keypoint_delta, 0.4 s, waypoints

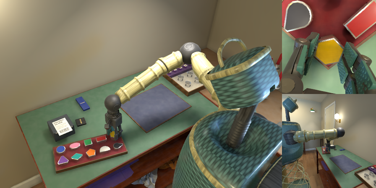R -103 1097 947, 0 100 -1, -78 1 63, 47. Camera 1156, 3 65 76, 100 -4 0

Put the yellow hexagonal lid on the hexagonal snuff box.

R500514500494500504505500494
